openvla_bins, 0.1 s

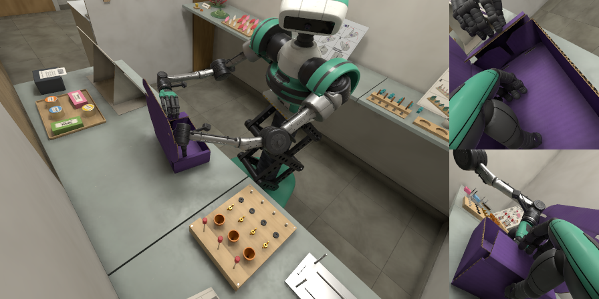R -224 -149 1021, 12 99 1, 41 -4 -91, 58, tips 15 -2 124, 21 72 126, 4 72 125, -12 67 122, -28 69 109. L -189 0 984, -4 65 76, 49 67 -55, 67, tips 14 -3 124, 21 -86 125, 4 -83 123, -13 -88 122, -27 -88 110. Base. Camera 1574, 11 -68 -73

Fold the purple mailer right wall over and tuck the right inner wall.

128 129 129 134 125 136 108 128 129 128 128 127 128 128 127 128 128 128 128 128 128 128 128 128 128 128 128 128 173 128 128 128 128 128 128 128 128 128 128 128 128 128 128 128 128 128 128
